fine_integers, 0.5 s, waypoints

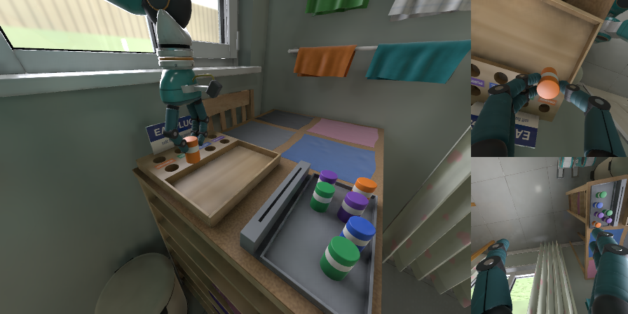R 428 -270 465, 0 0 -100, 0 100 0, 126, tips 0 -75 146, 12 74 147, -12 74 147. L 323 369 119, 0 0 -100, -92 -38 0, 26, tips 0 22 145, 12 -21 146, -12 -21 147. Base. Head 46 31. Camera 171 64 278, 59 61 -52, 72 -70 0
42844,-26980,46474,-27,31400,20,12610,0,-7489,14559,1151,7363,14674,-1152,7363,14674,32263,36917,11874,26109,-17444,-14,2591,0,2174,14545,1151,-2108,14619,-1152,-2145,14653,0,0,0,7991,5496

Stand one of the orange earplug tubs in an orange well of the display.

42866,-26952,46478,-28,31398,6,12610,0,-7487,14560,1151,7360,14675,-1152,7360,14675,28899,47159,11252,23472,-20844,-18,1091,0,1157,14241,1152,-1545,14508,-1152,-1251,14369,-4,8,0,7988,5495
